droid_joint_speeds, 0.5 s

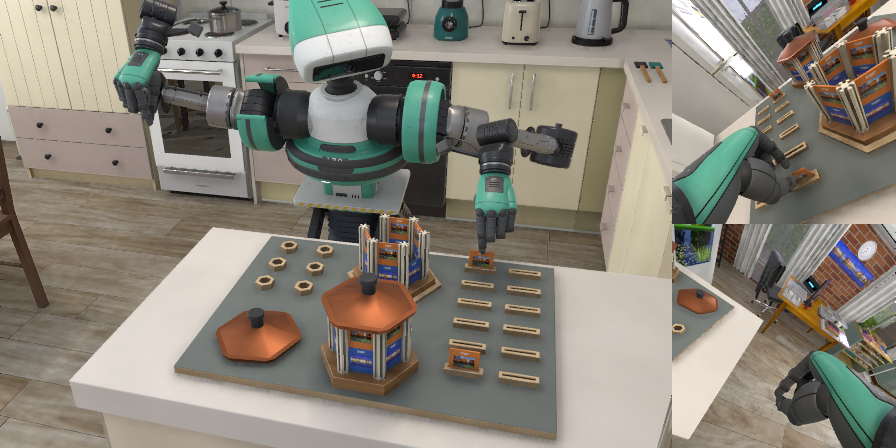R joints 147 79 -84 116 -85 105 -137, 399 -325 287, 0 0 -100, 99 -12 0, 0, tips 13 41 123, 19 51 125, 6 44 68, -10 41 60, -21 40 55. L joints -39 68 70 139 70 -76 33, 410 372 78, 10 1 -100, -99 -8 -10, 3, tips 15 -34 125, 15 -60 126, 7 -43 75, -10 -40 66, -21 -39 60. Torso joints 186. Base. Camera 1543 412 718, -85 -25 -47, -27 96 -3

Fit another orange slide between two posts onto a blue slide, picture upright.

[0.00, 0.00, 0.00, 0.00, 0.00, 0.00, 0.00, 1.00, 0.000, 0.000, 0.000, 0.000, 0.000, 0.000, 0.000, 0.000, 0.000, 0.000, 0.000, 0.000, 0.000, 0.000, 0.000, -0.02, -0.03, -0.05, 0.01, -0.06, 0.05, 0.00, 1.00, 0.002, -0.016, -0.004, 0.004, 0.018, -0.003, 0.000, 0.000, -0.004, 0.000, 0.000, 0.000, 0.000, 0.000, -0.002, 0.000, 0.000, 0.000, 0.000]
